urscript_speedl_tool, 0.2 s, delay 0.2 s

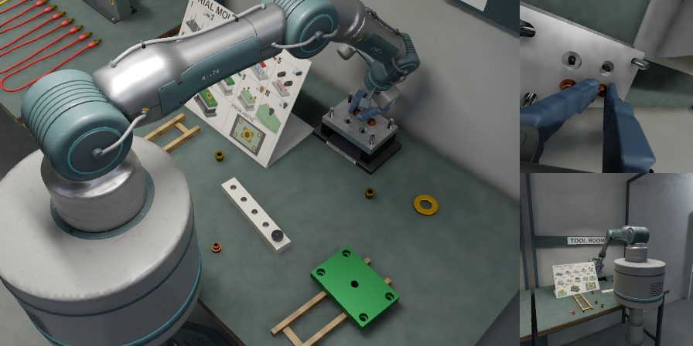R 246 1067 1051, -23 94 26, -66 -35 66, 14. Base. Camera 1156, 0 79 62, 100 0 0

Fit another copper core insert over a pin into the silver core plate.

speedl(in_tool([0.003, 0.004, -0.001, 0.00, 0.00, 0.00]), a=5)
rq_move(173)
set_base([0.000, 0.000, 0.00])
